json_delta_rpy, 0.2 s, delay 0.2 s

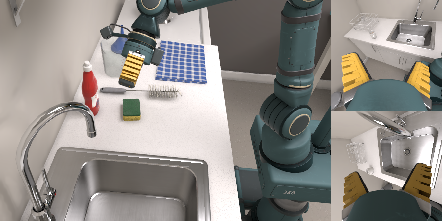R 172 -627 1280, 62 -23 -75, -78 -9 -62, 87. L 330 50 1322, 43 -77 -46, -90 -32 -30, 87. Camera 718 -539 1716, -74 1 -68, -6 100 8

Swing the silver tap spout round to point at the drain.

{"right": {"position": {"x": 0.2, "y": -22.6, "z": -6.3}, "rotation": {"roll": -6.9, "pitch": 6.7, "yaw": 9.0}}}
